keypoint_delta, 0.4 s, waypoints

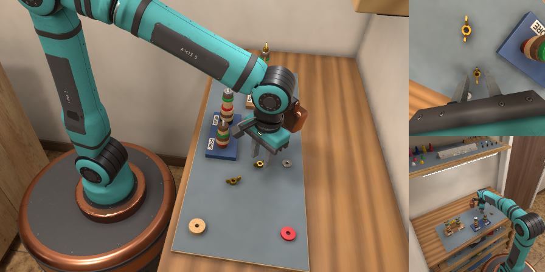R 151 667 587, 0 100 0, -62 0 79, 35. Camera 712, 0 71 71, 100 0 0

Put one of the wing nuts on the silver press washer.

R500519500
